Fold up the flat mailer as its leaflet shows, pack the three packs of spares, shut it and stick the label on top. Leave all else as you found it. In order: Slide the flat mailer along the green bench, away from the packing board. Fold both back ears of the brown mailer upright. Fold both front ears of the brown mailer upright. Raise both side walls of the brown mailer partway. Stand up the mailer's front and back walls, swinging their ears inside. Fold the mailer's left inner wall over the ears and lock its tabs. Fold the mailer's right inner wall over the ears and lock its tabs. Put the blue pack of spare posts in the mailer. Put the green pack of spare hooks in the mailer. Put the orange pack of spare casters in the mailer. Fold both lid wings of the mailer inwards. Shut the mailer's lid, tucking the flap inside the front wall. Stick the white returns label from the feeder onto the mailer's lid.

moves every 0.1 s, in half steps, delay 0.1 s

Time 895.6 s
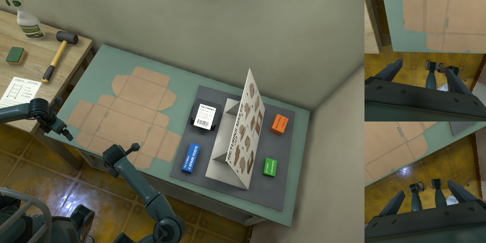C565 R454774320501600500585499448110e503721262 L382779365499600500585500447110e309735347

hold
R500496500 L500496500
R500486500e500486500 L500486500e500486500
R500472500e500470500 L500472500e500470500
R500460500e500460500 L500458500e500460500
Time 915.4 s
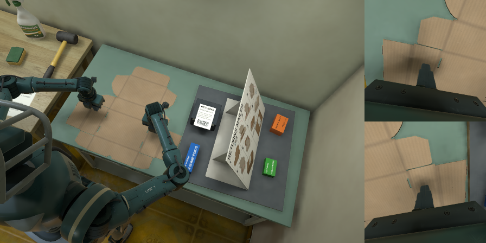C565 R483806382500600500594500466000e507746310 L408807408500600500594500466000e333743399

R498512503 L503512499
R492534509 L505534499
R491542511 L505542499
R497532505 L503532499
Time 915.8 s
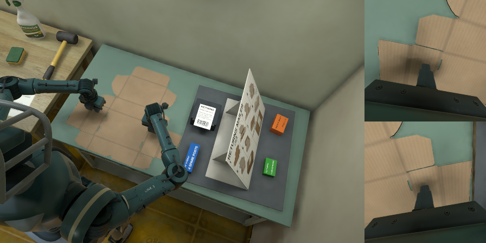C565 R482812383500600500594500466000e504749311 L409812408500600500594500466000e335745399

R501520503 L502520501
R500518500 L500518500
R500514500 L500514500
hold
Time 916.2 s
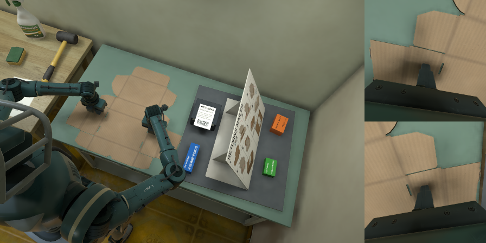C565 R482815383500600500594500466000e503750311 L409816408500600500594500466000e335747398

hold
R483504506 L482504508
R464504514 L464504514e469490498
R453506517 L453506517e463488497
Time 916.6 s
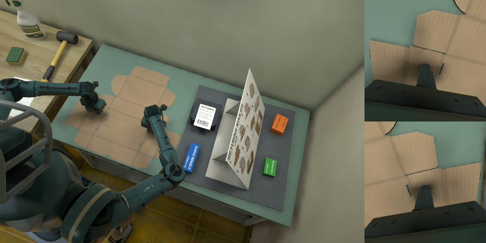C565 R480815384500600500594500466000e503751312 L407816409500600500594500466000e334747398

R455506513 L456506516e465488496
R472506509 L472506509
hold
hold
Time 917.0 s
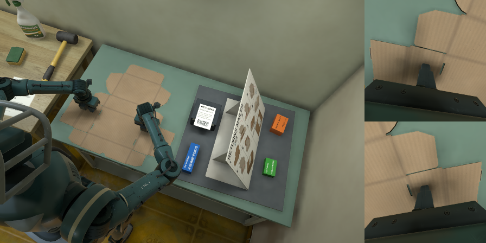C565 R473815387500600500594500466000e499751316 L400816411501600500594499466000e328744397

hold
R512482507 L493482512
R528462516e511472509 L487462530
R553462529 L485460554
R569478536 L477476570
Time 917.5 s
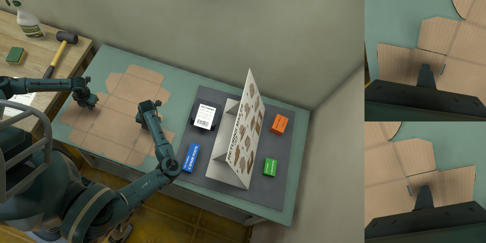C565 R477810389500600500594500466000e500747318 L398811416500600500594500466000e326741398

R575486542 L475486578
R570488539 L475490574
R544492524 L484492546
hold
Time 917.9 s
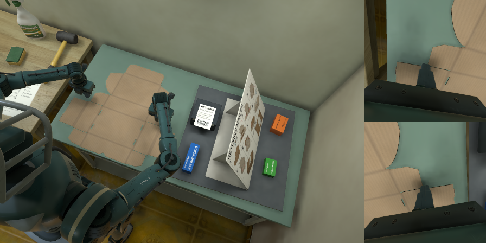C565 R492807397500600500594500466000e498743322 L393808432500600500594500466000e326739399

R502500501 L502500501
hold
R500504500 L500504500
R500524500 L500524500
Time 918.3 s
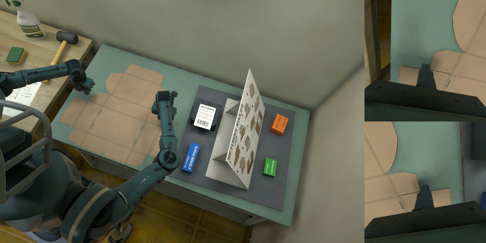C565 R493807398500600500594500466000e498743322 L393808432500600500594500466000e327739399

R500542500 L500544500
R498544499 L500544500
R500532500 L502530501
R500516500 L500516500
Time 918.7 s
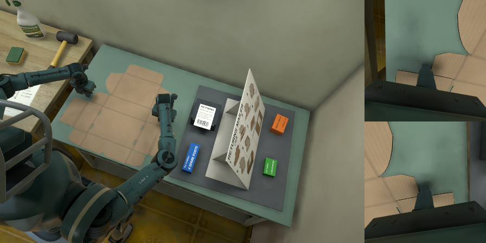C565 R493815398500600500594500466000e495747323 L393816432500600500594500466000e328743398

hold
hold
R498504499 L499504502
R498508499 L499508502
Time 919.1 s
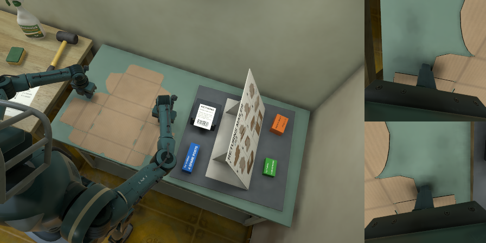C565 R493816398500600500594500466000e495747323 L393817432500600500594500466000e328743398

hold
hold
R500504500 L501504503
R497500501 L503500502
R487500506 L513498498
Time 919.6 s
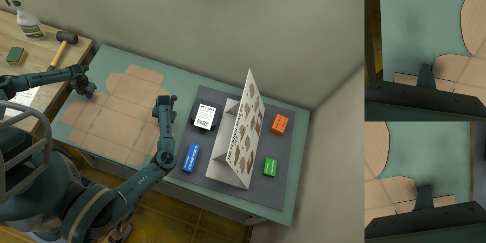C565 R493816398500600501594500466000e495747323 L393817432500600500594500466000e329743398

R478500510 L524498495
R482500508 L516498496
L508500498
hold
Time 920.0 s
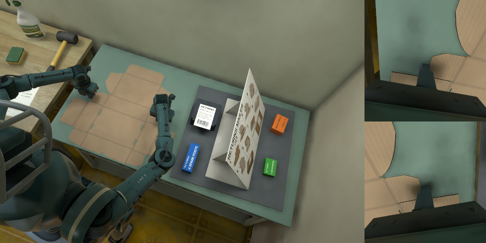C565 R490816399501600500594499466000e493747324 L396817432499600500594501466000e331744398

hold
R492488502 L506488497e500490504
R492476502 L508476495
R490466506 L510468494
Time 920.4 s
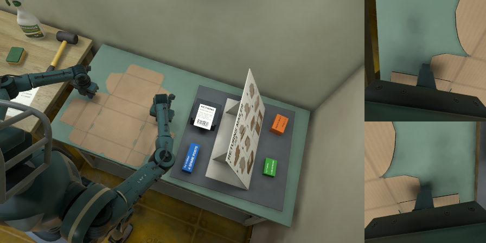C565 R490815399501600500594499466000e494746324 L396815432499600500594501466000e330742399

R487464506 L515466495
R482462508 L520464493
R479464508501500503500e504480505 L522466490
R476468509 L525468489
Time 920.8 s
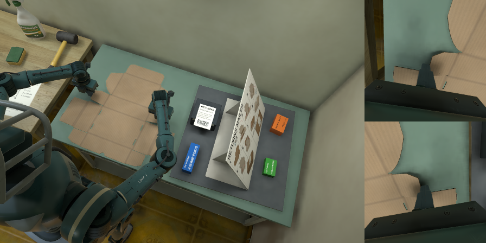C565 R489808399501600500594499466000e495744325 L397809432499600501594501466000e330740400

R479476508 L522476490
R501502498 L498502499
R527530490 L474532508
R529552489 L471552511
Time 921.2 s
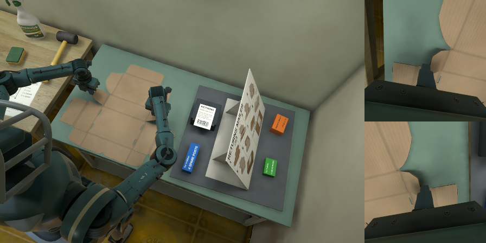C565 R487805400500600500594500466000e496743325 L399806431500600500594500466000e330740400

R517556494 L482556508
R505538499 L495538501
R499514502 L503516499
R497502501
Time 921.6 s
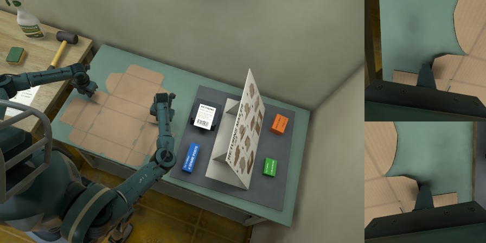C565 R490814399500600500594500466000e494746324 L396815432500600500594500466000e330743399

hold
R500500500
hold
R500496500 L501498498
R495486501 L506486497
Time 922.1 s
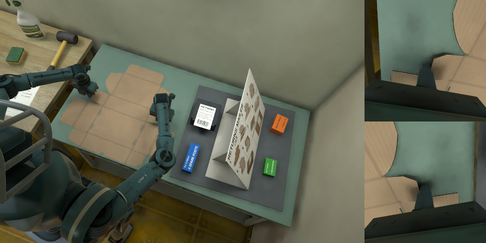C565 R490814399500600500594500466000e494746324 L396815432500600500594500466000e330743399

R488472505 L512472495
R480462507 L521462492
R471458511 L529458489
R459462515 L541460485e523482511
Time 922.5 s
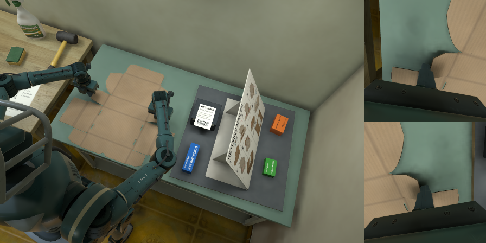C565 R487808400500600500594500466000e495744325 L399809431500600500594500466000e332741400

R449466519 L550466483
R443476522 L558476481
R440486523 L559486479
R443494522501500505500e473494519 L556494480499500495500
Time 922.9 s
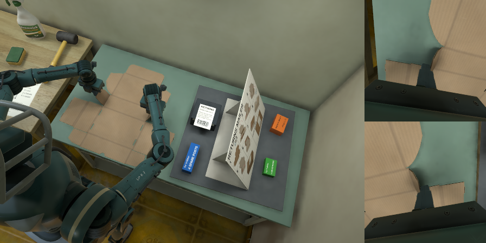C565 R476801404500600500594500466000e489742330 L410802427500600500594500466000e340739402

R447504520504502509500e477500515 L553504480497500489500
R452514518506502513500e481510509 L550516483495500485500
R455526518506500517500 L546524485493500484500
R463532515506498517500 L538532487494500483500
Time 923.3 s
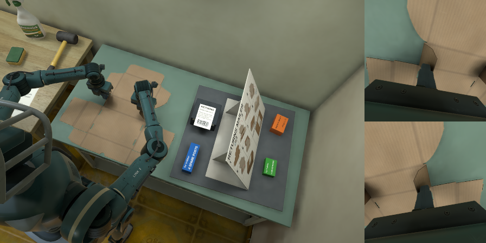C565 R466802407494600502593506465000e486742332 L420803423506600498594493466000e344741401

R471536511507500516500 L529536489494500483500
R477536507507500516500 L521536492496500484500
R484534504505500515500 L515534495496500486500
R491528504504500509500 L508528498498502492500
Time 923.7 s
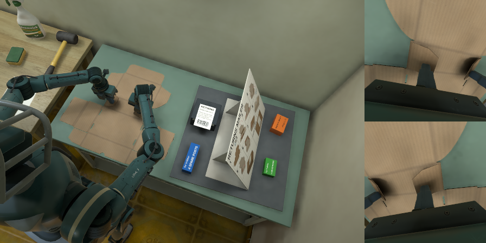C565 R459809410481598507592520466000e482747332 L427810420519598493592480467000e346746399

R496516502 L504516498
R503494499499500497500 L500494500501500503500
R509474496497500494500 L494474503501500505500
R520456493495500485500 L482454508505500512500
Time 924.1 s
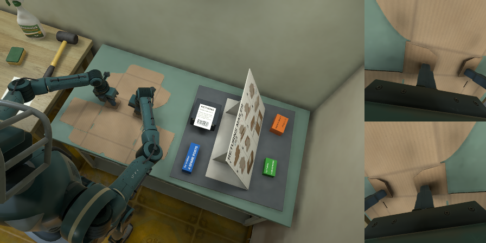C565 R458811410479597508591523466000e482748332 L428813420521598492591478466000e346747399

R532446489493500480500 L465446512507498520500
R545448482491500476500 L453448517509498524500
R559458479491500476500 L442458519509500524500
R568470475493500484500e536474486 L433470523506500517500e468470507
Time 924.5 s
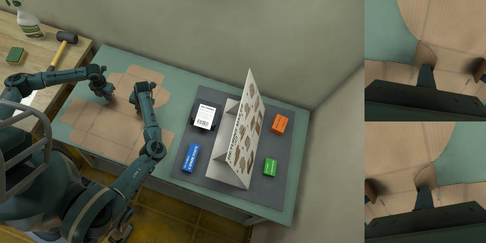C565 R466801407494600503594507466000e487742332 L420802423507600498594493466000e343740402

R568484468496500491500 L428484520501500510500e452476502
R553498450 L428498497
R533510429 L429512467
R518520413 L431520448
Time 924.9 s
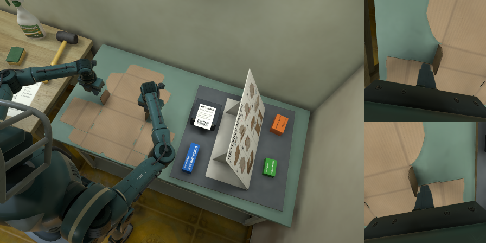C565 R479798398500600500594500465000e499742322 L404799425500600500594500465000e330737400

R513524408 L433524437
R506524406 L435524434
R502524406e543512423 L437526430
R492524407e535508428 L445526424
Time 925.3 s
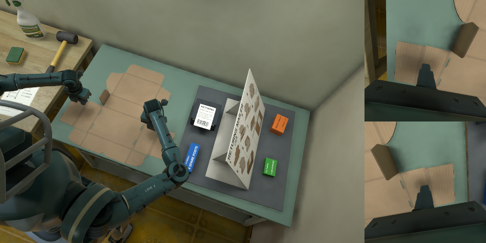C565 R482803378500600501594500465000e510746305 L389804411500600500594500465000e314737394

R482526408 L453526419
R475526409 L459526416
R471526411 L465526414
R473526424 L472528425502500501500
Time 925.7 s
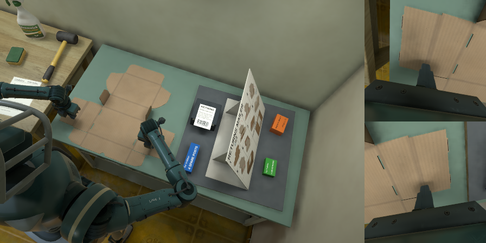C565 R478809358500600501594500465000e515749290 L379810393500600500594499466000e304737388

R478528438 L477530440
R488532465 L487532467e496504495
R495532488 L495532488
R500522500 L500520500
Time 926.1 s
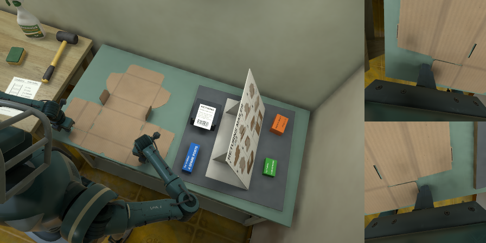C565 R474815347500600501594500465000e515751284 L375816382500600501594500466000e303739386

hold
hold
R500504500 L500506500
R497500501 L503500499
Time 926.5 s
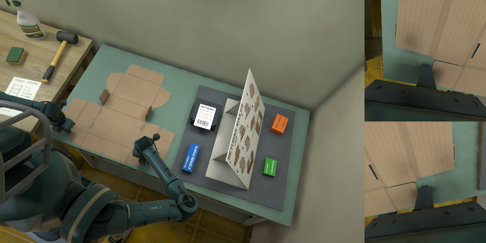C565 R474816347500600501594500465000e515751284 L375817382500600501594500466000e303739386

R488500505 L511498497
R477500507 L520498493
R483500506 L514500496
L505500499
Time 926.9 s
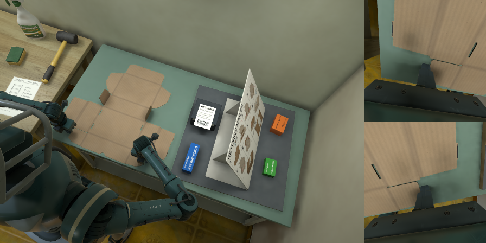C565 R472816348500600500594500465000e514752286 L377817381499600501594501466000e305740387

R494500503
hold
R494498503 L505498499
R494488503 L505488499
R492476505 L506476497
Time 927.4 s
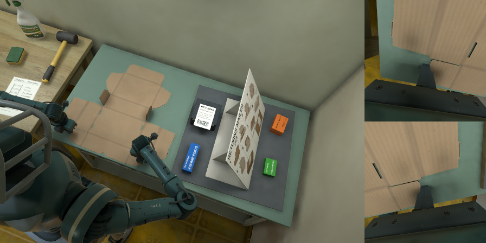C565 R471816347501600500594499465000e514752286 L377816381499600501594501466000e305740388

R490468506 L511468497
R485464505 L515466495
R483464506e504484516 L518464492
R479464508e502486520 L521464492
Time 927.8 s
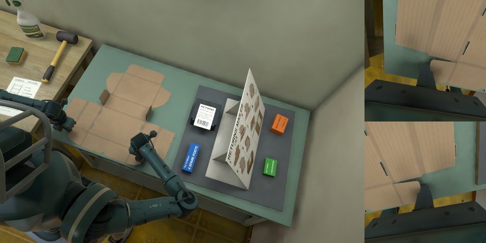C565 R471810348501600500594499465000e515751287 L378811381499600501594502466000e305739388

R476468509 L526468492498502496500
R479476508 L521476492
R502502501 L497504501
R526530492 L473532510
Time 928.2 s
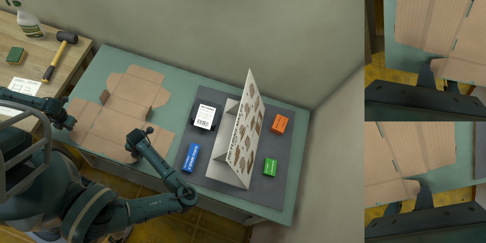C565 R467803349500600500594500465000e515748290 L381804380500600500594501465000e306738390

R528550488 L471550511
R517554491500500500500 L482554508
R505538499 L495538504
R499516502 L503516499
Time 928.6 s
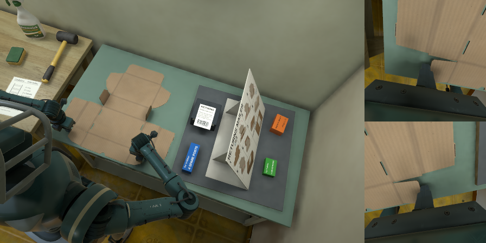C565 R472814347500600500594500465000e515751286 L376814381500600500594500465000e304739387

hold
L501500498
hold
hold
R495486504 L506486497
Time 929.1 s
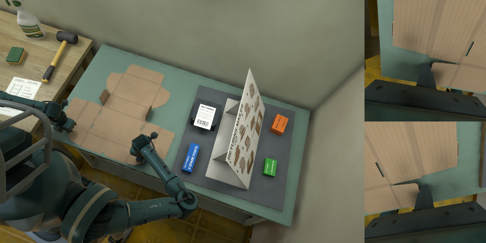C565 R471815348500600500594500465000e515751286 L377815381500600500594500465000e304740387

R490472508 L513470494500498500500
R482462510 L522460490
R472458512 L532458489500500500500
R458460517 L543460486e540502526
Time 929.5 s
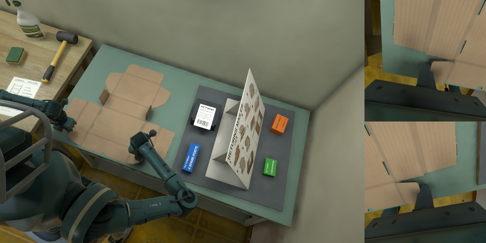C565 R469808349500600500594500465000e514750290 L380808380500600500594500466000e307740389

R448466521 L552466482
R440476523 L559478479
R440486523 L561486480
R443496522501500505500 L558494481499500495500
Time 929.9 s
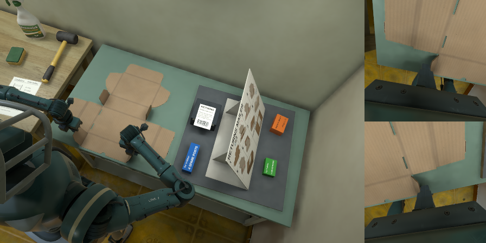C565 R458801353500600500594500465000e509752300 L391802376500600500594500466000e320743395

R447504520505500512500 L555504481495500488500
R450516517507500516500e485514510 L550516483495500485500
R456526516507500516500 L544526484496500484500
R464534514506500517500 L536534486494500483500
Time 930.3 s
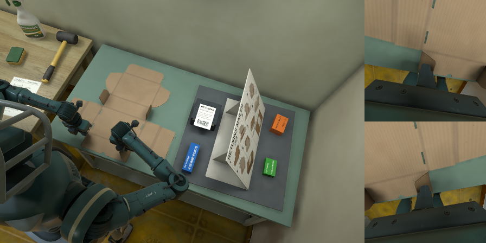C565 R448802357493600503594507466000e506754303 L401803372506600498594493466000e325746396

R471536511506500517500 L529536489494500483500
R479536508507500516500 L521536492494500483500
R485534505506500513500 L515534495495500485500
R492526502 L508526498
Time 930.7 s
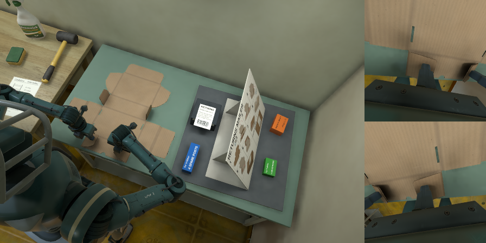C565 R441810359481598507592520466000e504759301 L408810370519598493592480466000e324751393

R497516501501500503500 L503514499
R503492499498500499500 L497492501501500503500
R509470496497500494500 L491470504503500506500
R522450494495500485500 L479450508505500515500
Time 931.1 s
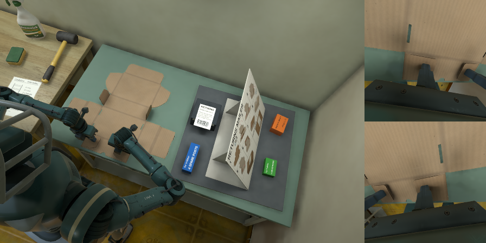C565 R440813360478597508591523466000e504760300 L409813369521597492592477467000e324752392

R535442488493500477500 L465442512507500520500
R551448481492500474500 L450448517509500524500e502464517
R560460477491500476500 L438460522508500526500e487462513
R571474474493500484500 L429474526506500517500
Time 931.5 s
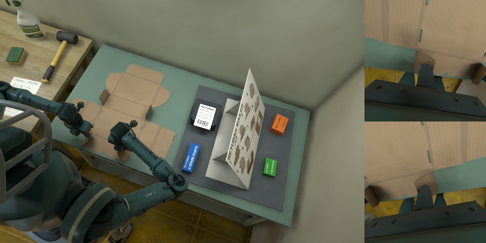C565 R447802357493600503594508466000e506754303 L402802372508600498594491466000e324746395

R576486477 L426488531502500508500
R582500490 L430500545
R588512505498500499500 L436512562
R593520515 L439518573
